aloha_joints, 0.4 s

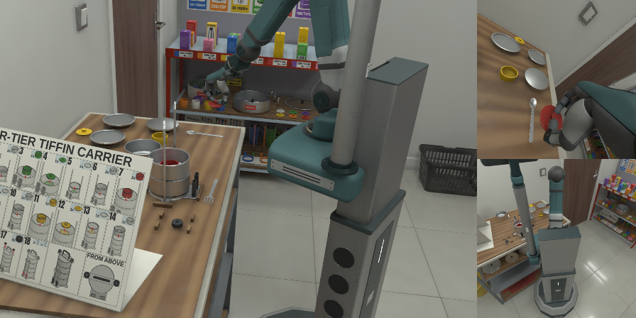R joints 8 8 138 -3 -2, 489 -46 1037, 1 -2 -100, 99 -11 1, 6, tips 17 29 106, 19 55 107, 6 45 64. Torso joints 701. Base. Camera -460 1215 1620, 50 -74 -45, -81 -58 6
[0.139, 0.139, 2.401, -0.057, -0.032, 0.06, 0.017, 0.029, 0.106, 0.019, 0.055, 0.107, 0.006, 0.045, 0.064, 0.701, 0.000, 0.000, 0.000]

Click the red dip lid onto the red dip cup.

[-0.104, 0.095, 2.366, 0.023, -0.065, 0.02, 0.017, 0.030, 0.105, 0.019, 0.050, 0.105, 0.006, 0.045, 0.064, 0.701, 0.000, 0.000, 0.000]
